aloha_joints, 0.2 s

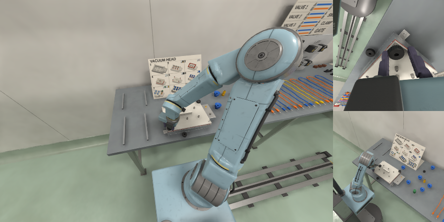R joints 45 24 68 141 -51 42 -95, 352 63 79, 0 0 -100, 65 76 0, 39. Torso joints 500. Base. Camera 17 168 625, 65 -14 -75, -21 -98 0
[0.780, 0.418, 1.188, 2.469, -0.883, 0.730, -1.660, 0.54, 0.500, 0.000, 0.000, 0.000]

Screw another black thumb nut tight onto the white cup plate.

[0.790, 0.426, 1.198, 2.467, -0.887, 0.728, -1.692, 0.29, 0.500, 0.000, 0.000, 0.000]
